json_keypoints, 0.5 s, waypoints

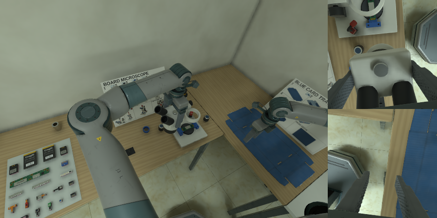R 459 -358 172, 0 0 -100, 17 -98 0, 53. L 621 56 277, 0 0 -100, -97 -23 0, 104. Base. Camera 190 273 909, 59 -24 -77, -28 -96 8
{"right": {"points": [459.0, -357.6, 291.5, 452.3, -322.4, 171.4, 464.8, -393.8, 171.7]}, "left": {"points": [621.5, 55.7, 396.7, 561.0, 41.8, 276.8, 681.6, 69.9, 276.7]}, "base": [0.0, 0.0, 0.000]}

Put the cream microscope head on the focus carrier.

{"right": {"points": [458.5, -357.6, 291.7, 451.8, -322.3, 171.6, 464.4, -393.8, 171.9]}, "left": {"points": [639.5, -5.3, 432.4, 604.0, -49.2, 312.3, 675.1, 39.5, 312.6]}, "base": [-0.1, 0.0, 0.000]}
